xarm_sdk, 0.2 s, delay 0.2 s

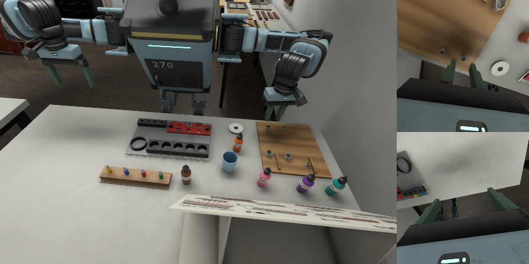R 380 -295 189, 0 0 -100, 0 -100 0, 110. L 352 422 73, 0 0 -100, 17 -99 0, 32. Base. Camera 925 183 543, -70 -5 -71, -10 100 2
right.set_servo_cartesian([380.2, -294.6, 189.3, -179.8, -0.1, -0.1])
right.set_gripper_position(850)
left.set_servo_cartesian([352.4, 422.0, 73.5, -179.9, -0.3, 9.5])
left.set_gripper_position(244)
base.move(0.0, 0.0, 0.0)

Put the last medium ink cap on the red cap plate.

right.set_servo_cartesian([380.1, -294.6, 189.3, -179.8, -0.1, 0.0])
left.set_servo_cartesian([353.0, 421.4, 69.1, -179.8, -0.4, 9.7])
